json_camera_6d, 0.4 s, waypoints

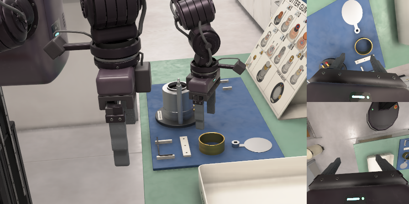R -42 51 712, 7 89 44, 4 -45 89, 110. L 135 38 1219, 7 89 45, -41 43 -80, 78. Base. Camera 672, -7 -89 -44
{"right": {"position": [-0.042, 0.051, 0.712], "rotation": [-0.997, 0.044, 0.063, 0.037, -0.447, 0.894], "gripper": 0.110}, "left": {"position": [0.135, 0.038, 1.219], "rotation": [0.910, 0.127, -0.394, -0.408, 0.432, -0.804], "gripper": 0.078}, "base": [0.000, 0.000, 0.000]}

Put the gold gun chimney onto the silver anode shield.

{"right": {"position": [-0.042, 0.051, 0.713], "rotation": [-0.997, 0.045, 0.063, 0.036, -0.447, 0.894], "gripper": 0.110}, "left": {"position": [0.149, 0.069, 1.205], "rotation": [0.912, 0.117, -0.393, -0.403, 0.429, -0.808], "gripper": 0.078}, "base": [0.000, 0.000, 0.000]}
